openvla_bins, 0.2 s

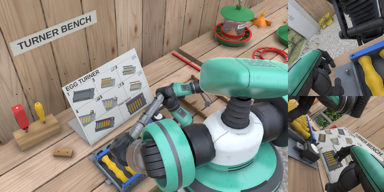R 111 24 1496, -67 46 58, -72 -21 -66, 69, tips 15 5 124, 24 89 126, 6 88 125, -10 41 66, -21 39 60. L 174 174 1372, 4 74 67, -82 -36 45, 17, tips 17 -24 106, 17 -69 108, 6 -43 74, -10 -40 66, -22 -39 59. Base. Camera 1123, 1 -72 -70

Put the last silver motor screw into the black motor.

128 128 128 128 128 128 183 128 128 128 128 128 128 128 128 128 128 128 128 128 128 128 131 140 136 127 138 141 46 128 128 128 128 128 128 128 128 128 128 128 128 128 128 128 128 128 128
